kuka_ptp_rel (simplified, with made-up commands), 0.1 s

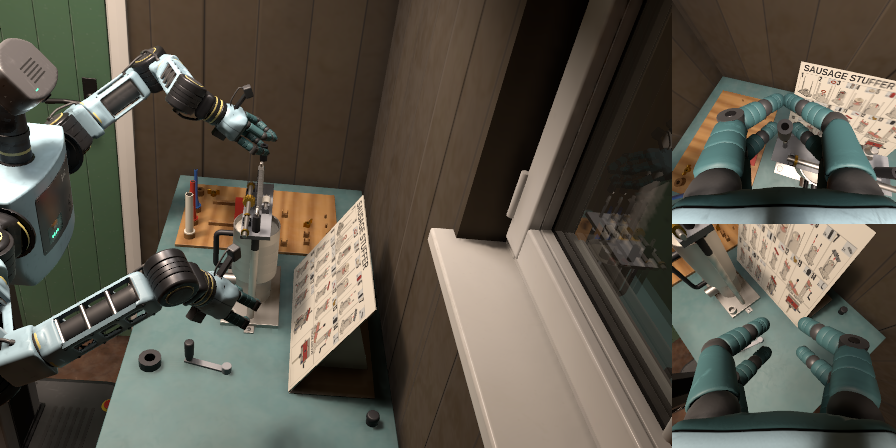R joints 84 74 -58 98 -69 75 -114, 534 -291 1080, 46 54 -71, 76 -64 0, 28, tips 19 -22 131, 19 22 131, -19 22 131, -19 -23 131. L joints 125 40 -93 110 -114 93 -10, 554 164 1176, 81 22 -55, 26 -96 -1, 0, tips 19 6 130, 19 -7 130, -19 -13 132, -19 16 131. Torso joints 612. Base. Camera 571 -1144 1870, 11 82 -57, 99 -4 13

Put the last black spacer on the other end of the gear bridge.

R: GRIP(28.6)
L: GRIP(0.4)
